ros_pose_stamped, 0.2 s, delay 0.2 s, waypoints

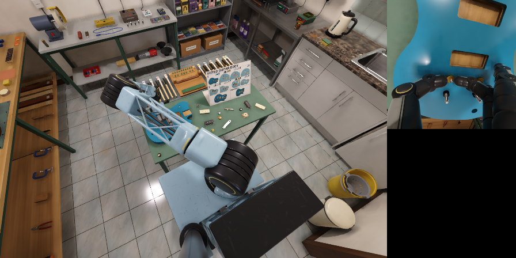R 742 67 50, -15 -1 -99, -99 -8 15, 13, tips 0 -21 158, 30 103 173, 0 16 161, -30 95 176. Camera -2 172 1118, 43 -23 -87, -48 -88 0
pose: {position: {x: 0.7421, y: 0.0666, z: 0.0503}, orientation: {x: 0.733, y: -0.676, z: -0.051, w: 0.054}}
gripper: {position: 0.0131}
thumb: {thumb_x: 0.0000, thumb_y: -0.0206, thumb_z: 0.1581}
index: {index_x: 0.0303, index_y: 0.1030, index_z: 0.1733}
middle: {middle_x: 0.0000, middle_y: 0.0158, middle_z: 0.1611}
ring: {ring_x: -0.0303, ring_y: 0.0948, ring_z: 0.1756}

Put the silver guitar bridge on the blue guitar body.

pose: {position: {x: 0.7423, y: 0.0676, z: 0.0496}, orientation: {x: 0.733, y: -0.676, z: -0.051, w: 0.054}}
gripper: {position: 0.0187}
thumb: {thumb_x: 0.0000, thumb_y: -0.0217, thumb_z: 0.1581}
index: {index_x: 0.0303, index_y: 0.1162, index_z: 0.1642}
middle: {middle_x: 0.0000, middle_y: 0.0201, middle_z: 0.1601}
ring: {ring_x: -0.0303, ring_y: 0.1167, ring_z: 0.1635}
